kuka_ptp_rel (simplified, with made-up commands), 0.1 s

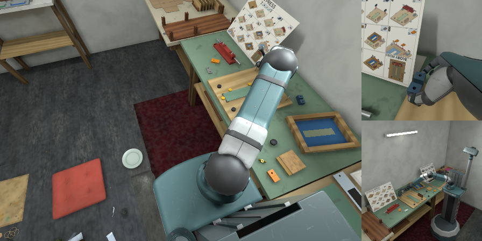R joints 51 67 65 -3 54, 587 -595 55, 63 -1 -77, -2 -100 0, 34, tips 15 13 124, 15 79 125, 6 45 63. Torso joints 695. Base. Camera 3 149 766, 47 -18 -87, -35 -94 0

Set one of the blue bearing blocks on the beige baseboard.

PTP_REL {A1 0.00, A2 0.37, A3 -0.26, A4 -0.11, A5 0.00}
GRIP(18.5)
